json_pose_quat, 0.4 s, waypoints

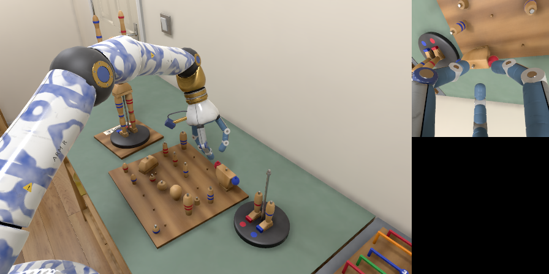R 605 243 128, 8 -35 -93, 75 64 -18, 36, tips 0 -26 147, 22 13 147, -22 12 146. Base. Camera 204 -283 624, 48 67 -56, 81 -59 -1
{"arm": {"position": [0.605, 0.243, 0.128], "rotation": [0.108, 0.398, 0.899, -0.147], "gripper": 0.036, "thumb": [0.000, -0.026, 0.147], "index": [0.022, 0.013, 0.147], "middle": [-0.022, 0.012, 0.146]}, "base": [0.000, 0.000, 0.000]}

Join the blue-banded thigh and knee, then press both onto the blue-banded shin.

{"arm": {"position": [0.611, 0.277, 0.127], "rotation": [0.138, 0.170, 0.969, -0.116], "middle": [-0.022, 0.013, 0.146]}}
